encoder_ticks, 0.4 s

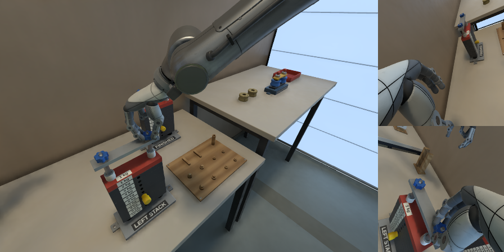R joints 143 49 -121 128 119 -15 17, 488 30 300, 0 0 -100, 37 93 0, 16, tips 16 34 133, 27 61 133, 5 71 135, -11 47 60. L joints 99 106 -76 119 110 -65 12, 534 419 373, -1 0 -100, -91 42 0, 62, tips 12 -12 134, 26 -90 135, 7 -90 135, -11 -43 71. Torso joints 617. Base. Head -11 36. Camera 137 -14 572, 80 -15 -59, -19 -98 0
3671,2608,675,3508,3406,1881,2239,16,16,34,133,27,61,133,5,71,135,-11,47,60,3179,3251,1185,3398,3294,1314,2188,62,12,-12,134,26,-90,135,7,-90,135,-11,-43,71,617,0,0,2048,1924,2456

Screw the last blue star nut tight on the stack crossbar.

3669,2609,677,3501,3407,1874,2236,20,15,31,133,28,64,133,5,73,135,-11,46,61,3179,3252,1185,3400,3294,1314,2189,61,12,-12,134,26,-90,135,7,-91,135,-11,-43,71,617,0,0,2048,1924,2456
